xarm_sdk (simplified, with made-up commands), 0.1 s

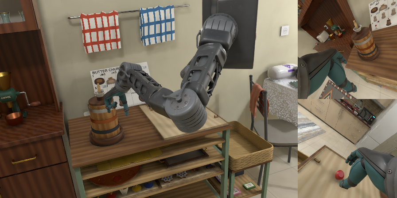R 179 -205 89, 0 0 -100, -60 80 0, 61, tips 15 8 125, 24 84 125, 6 85 125, -10 40 66. L 462 259 268, -1 -1 -100, -99 17 1, 55, tips 15 1 125, 15 -94 126, 6 -44 74, -10 -40 66. Base. Camera -45 1188 749, 33 -86 -38, -94 -32 -8
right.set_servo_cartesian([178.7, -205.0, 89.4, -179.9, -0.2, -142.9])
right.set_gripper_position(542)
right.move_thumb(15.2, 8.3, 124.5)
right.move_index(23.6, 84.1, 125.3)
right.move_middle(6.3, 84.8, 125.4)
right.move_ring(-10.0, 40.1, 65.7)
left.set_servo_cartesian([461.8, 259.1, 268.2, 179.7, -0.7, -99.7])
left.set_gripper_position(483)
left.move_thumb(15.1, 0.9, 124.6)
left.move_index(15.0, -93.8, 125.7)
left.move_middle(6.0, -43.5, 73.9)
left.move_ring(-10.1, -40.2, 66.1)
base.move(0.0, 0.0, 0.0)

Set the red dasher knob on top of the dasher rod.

right.set_servo_cartesian([178.8, -204.4, 57.7, -179.9, -0.1, -142.9])
right.set_gripper_position(489)
right.move_thumb(15.2, 10.8, 124.5)
right.move_index(23.6, 81.8, 125.3)
right.move_middle(6.6, 81.2, 125.0)
right.move_ring(-10.0, 40.2, 65.6)
left.set_servo_cartesian([461.8, 259.5, 268.7, 179.7, -0.6, -99.7])
left.move_thumb(15.2, 0.2, 124.4)
left.move_index(15.1, -94.0, 125.7)
left.move_middle(6.0, -43.5, 74.0)
left.move_ring(-10.1, -40.2, 66.2)
base.move(-0.1, 0.0, 0.0)
